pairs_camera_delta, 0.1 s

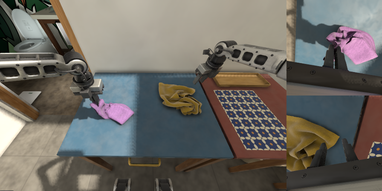R 319 -83 625, -10 53 84, 94 -23 25, 39. L -226 27 518, -1 64 77, 100 -5 5, 5. Base. Head 0 50. Camera 623, 0 -64 -77

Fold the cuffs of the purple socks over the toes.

R: position x=+0 y=+0 z=+0 | L: position x=+9 y=-1 z=-2 rotation rx=+0.0 ry=-1.5 rz=+1.3 grip=-5 | base forward=+0 left=+0 turn_left=+0.0 | head pan=-0.1 tilt=+0.0
